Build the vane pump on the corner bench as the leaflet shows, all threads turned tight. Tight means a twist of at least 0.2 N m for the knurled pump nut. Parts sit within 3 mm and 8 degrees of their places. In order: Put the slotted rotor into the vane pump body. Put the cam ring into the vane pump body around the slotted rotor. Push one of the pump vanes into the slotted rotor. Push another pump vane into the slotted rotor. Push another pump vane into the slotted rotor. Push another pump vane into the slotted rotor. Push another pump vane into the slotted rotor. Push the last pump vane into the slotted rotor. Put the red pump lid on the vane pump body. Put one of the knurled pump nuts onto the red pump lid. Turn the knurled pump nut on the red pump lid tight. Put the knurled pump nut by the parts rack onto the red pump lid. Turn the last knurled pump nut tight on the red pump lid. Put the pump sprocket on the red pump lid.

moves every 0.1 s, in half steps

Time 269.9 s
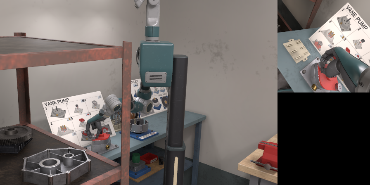C513 R448654638500600500408500540014t509533623i524563624m507560625r491541557l478541552e515626696

R500498496500564500500
R500498492500548500500
R498498490500526502500t515525490i497486496m499493497r500502499
R496498490500510500500
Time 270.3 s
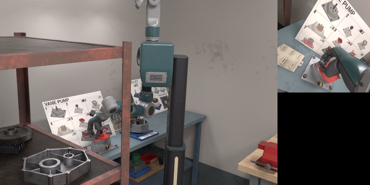C513 R449654638500600500428500569009t509535623i524563625m506556623r490542556l478542551e517627684

Rt516524490i497485495
Rt516523490i497483494m500496498
Rt513518493i498487495m500499499
Rt504506499i499495499m500499500
Rt500499500i500501500m500501500
Rt500499500i500501500m500502500
